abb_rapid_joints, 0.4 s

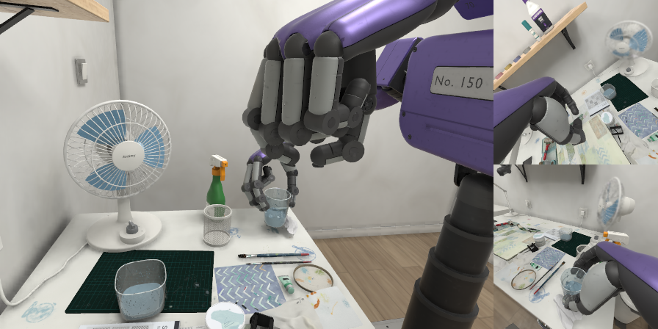R joints 28 63 -39 140 49 -56 67, 539 -200 852, -10 52 -85, 99 17 -1, 68, tips 27 35 218, 41 129 219, 11 129 219, -18 75 98, -39 73 89. L joints 101 47 -71 126 71 -99 74, 663 240 1131, 0 0 -100, -100 0 0, 1, tips 30 -62 196, 34 -103 198, 8 -76 130, -17 -70 116, -38 -68 104. Torso joints 403. Camera 816 567 1247, -21 -92 -33, -98 19 7
T_ROB_R: MoveAbsJ [28.1,62.9,-38.8,140.2,49.4,-56.5,66.6], vmax, fine, tool0;
T_ROB_R: g_MoveTo 68.3;
T_ROB_R: Set_thumb [27.4,34.5,217.5];
T_ROB_R: Set_index [41.0,128.8,219.0];
T_ROB_R: Set_middle [11.4,129.2,219.4];
T_ROB_R: Set_ring [-17.6,75.4,97.8];
T_ROB_R: Set_little [-39.0,73.2,88.7];
T_ROB_L: MoveAbsJ [101.0,47.0,-70.9,126.0,70.7,-98.6,74.0], vmax, fine, tool0;
T_ROB_L: g_MoveTo 1.1;
T_ROB_L: Set_thumb [29.6,-62.0,196.0];
T_ROB_L: Set_index [33.7,-102.9,198.1];
T_ROB_L: Set_middle [7.9,-75.7,130.1];
T_ROB_L: Set_ring [-17.3,-70.2,115.6];
T_ROB_L: Set_little [-37.5,-68.4,104.4];
Set_torso [403.1];

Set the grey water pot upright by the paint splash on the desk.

T_ROB_R: MoveAbsJ [26.7,63.3,-38.6,140.0,48.5,-54.4,66.4], vmax, fine, tool0;
T_ROB_R: g_MoveTo 53.4;
T_ROB_R: Set_thumb [27.7,51.4,214.6];
T_ROB_R: Set_index [40.4,123.1,218.2];
T_ROB_R: Set_middle [11.1,119.2,217.1];
T_ROB_R: Set_ring [-17.9,75.8,97.2];
T_ROB_R: Set_little [-38.2,73.1,88.9];
T_ROB_L: g_MoveTo 0.9;
T_ROB_L: Set_thumb [29.7,-62.1,196.0];
T_ROB_L: Set_index [33.5,-102.9,198.1];
T_ROB_L: Set_middle [7.8,-75.7,130.1];
T_ROB_L: Set_ring [-17.4,-70.2,115.6];
T_ROB_L: Set_little [-37.1,-68.4,104.6];
